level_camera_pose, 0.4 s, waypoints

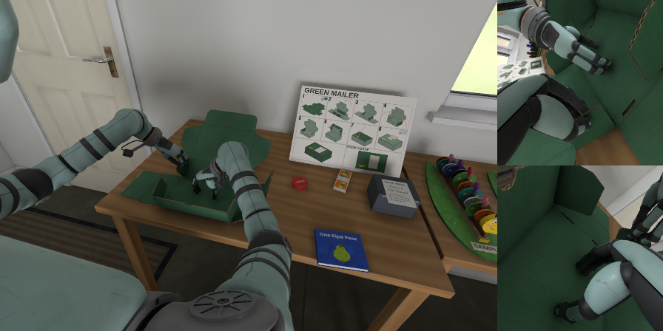R -123 548 598, 0 100 0, -90 0 44, 52, tips 13 7 104, 18 73 105, 4 72 105. L -225 490 681, 9 93 34, -98 2 21, 0, tips 11 -36 102, 18 -47 104, 3 -48 104. Base. Camera 1323, 2 58 81, 100 -3 0
R469637399500600500410500544052t500500500i500500500m500500500 L444623420509593534402502521000t500500500i500500500m500500500 B500500500

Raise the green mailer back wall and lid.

R470640399500600500411500545056t499498501i500501500m500501500 L442627413510590541402501521000t504489495i499507497m500503499 B500501500
